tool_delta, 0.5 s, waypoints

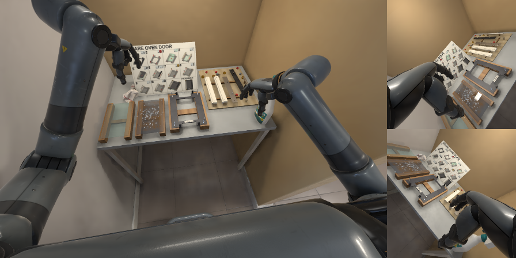R 230 418 412, 1 100 0, -42 0 91, 85, tips 17 -4 123, 28 97 125, 6 97 125, -17 97 121. L -220 303 452, -1 100 0, -21 -1 -98, 51, tips 16 0 123, 28 -92 125, 6 -43 75, -13 -40 66. Base. Camera 675, 0 82 57, 100 0 0

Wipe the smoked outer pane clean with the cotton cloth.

R555521507500501493499t500500500i500500500r500500500 L500500500500500500501t500500500i500499500m500500500r500500500 B500500500
